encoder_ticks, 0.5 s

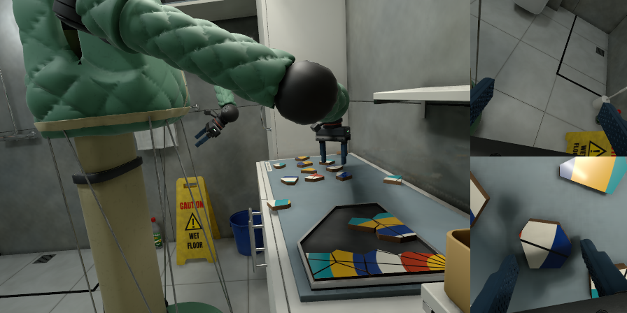R joints 61 13 -88 93 -119 87 26, 663 160 48, 0 0 -100, -81 58 0, 66. L joints 7 97 -72 141 91 -77 64, 64 433 122, -82 -14 -55, -29 94 20, 110. Torso joints 859. Camera 515 -878 305, -20 96 -20, 98 18 -11
2745,2198,1050,3110,699,3038,2341,66,2129,3149,1231,3657,3081,1175,2774,110,859

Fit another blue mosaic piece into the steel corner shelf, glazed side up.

2736,2196,1043,3099,690,3025,2337,66,2129,3149,1231,3657,3081,1175,2774,110,859
